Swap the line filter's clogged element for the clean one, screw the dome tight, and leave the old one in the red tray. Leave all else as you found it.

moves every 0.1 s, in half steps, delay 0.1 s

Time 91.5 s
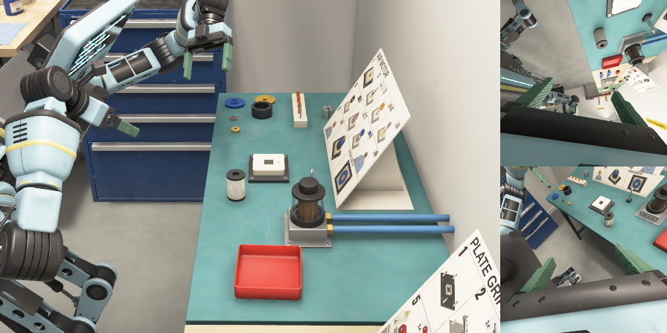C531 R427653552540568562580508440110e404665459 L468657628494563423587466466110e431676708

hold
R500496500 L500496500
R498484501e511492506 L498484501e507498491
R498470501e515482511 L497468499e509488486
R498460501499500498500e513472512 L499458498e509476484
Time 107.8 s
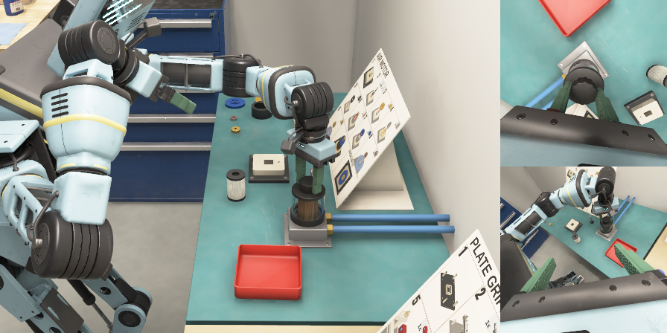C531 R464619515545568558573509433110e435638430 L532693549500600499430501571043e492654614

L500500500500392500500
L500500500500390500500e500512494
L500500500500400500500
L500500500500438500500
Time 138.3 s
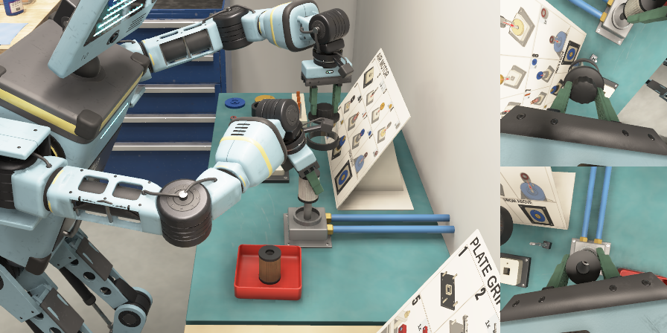C531 R535694550540591515534501406048e470660480 L543669595500600500402500480043e487633645

R500536500
R500540500
R500542500
R500542500
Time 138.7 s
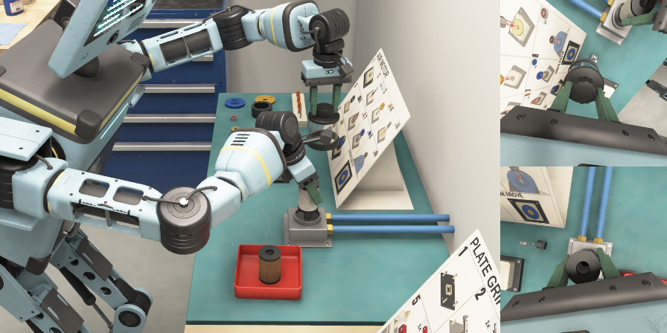C531 R535703550540590514534500406048e469665479 L543669595500600500402500480043e487633645

R500534500
R499522498
R500510500
hold
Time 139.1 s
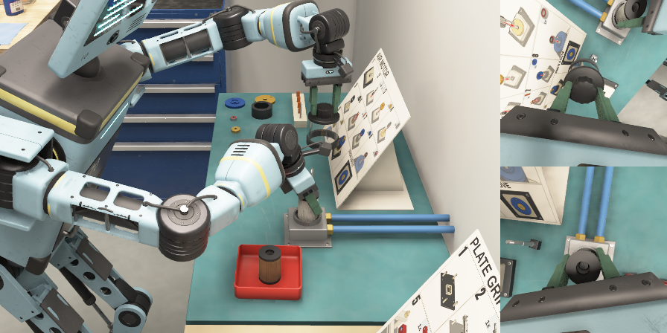C531 R535708550540590514534500406048e468668479 L543668595500600500402500480043e487633645

hold
R500502500500500500516
hold
hold
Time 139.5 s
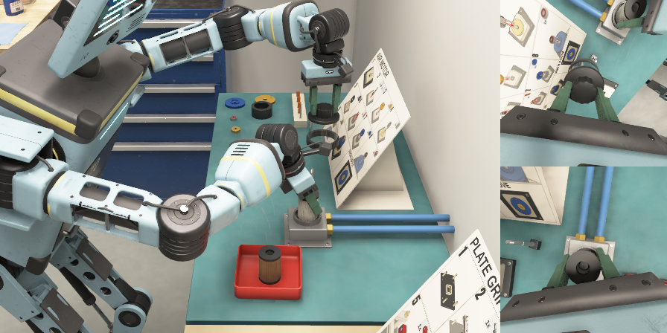C531 R535709550540590514534500406061e468668479 L543669595500600500402500480043e487633645

hold
R497496499
R492484497
R485470495 L499498496
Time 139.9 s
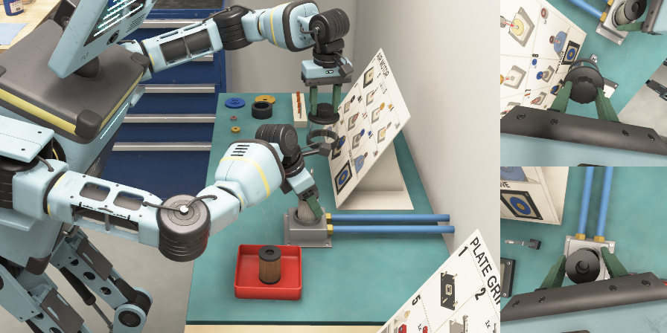C531 R534707550540590514534500406064e468668479 L543669595500600500402500480043e487633645

R478450494 L494498479
R470436488 L489500455
R459426473 L483500429
R451426457499504503500 L476500408
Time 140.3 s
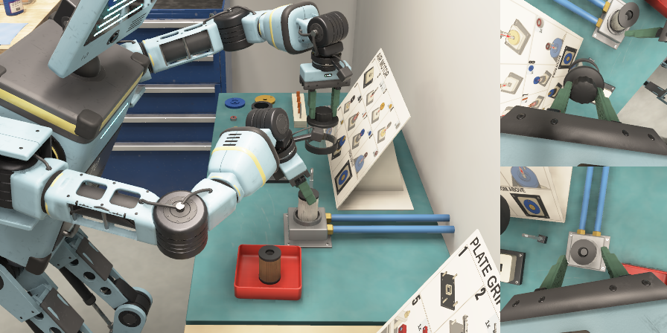C531 R529696548541590514534500406064e468664475 L541669589500600500402500480043e488633643

R448448435499512503500 L472498393
R447474416500518504500 L470498387499500498500
R449490404500520504500 L470500387
R450496401500520504500e457496420 L472502393
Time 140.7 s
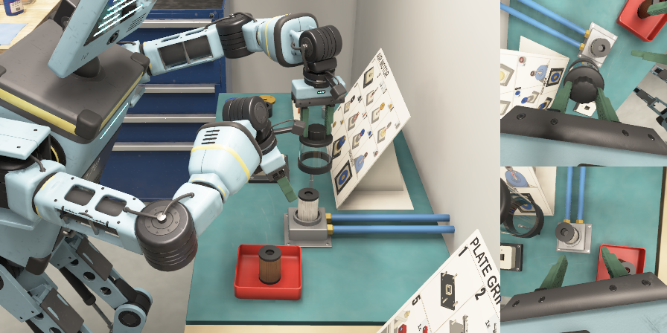C531 R518686532541591510524500403064e464659463 L535669565501600500402501480043e490632628

R450498401500520504500 L480520418500498500500
R448496402500520504500 L487538447
R452496407498520505500 L493554477
R456498416498518505500 L498564494
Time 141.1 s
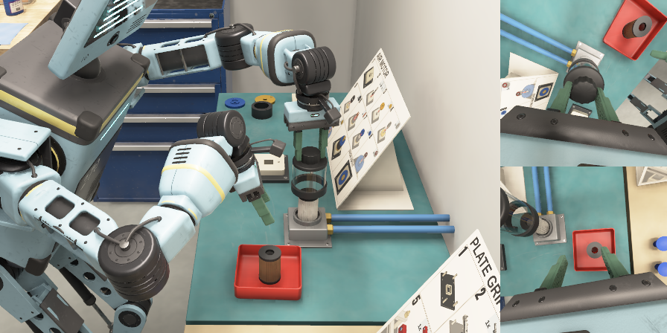C531 R507685511540592504509501400064e453659445 L531675549501600500402501479043e490633614

R464500432499514503500 L501564502
R476500451499510503500 L500556500
R488500475 L500540500
L499526503
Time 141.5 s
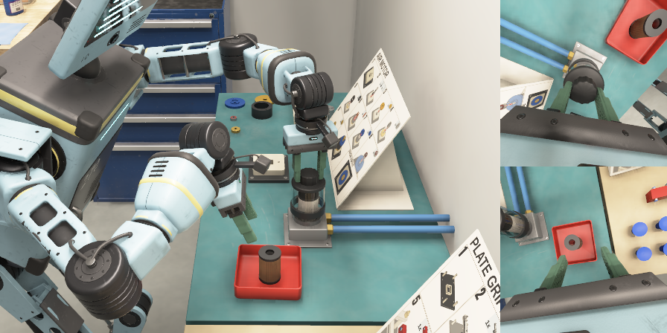C531 R500685497538593500500500400064e443659434 L531689549501600500402501479043e492641615

R500500500500500500500 L499518503
L500516500
L500510500
hold
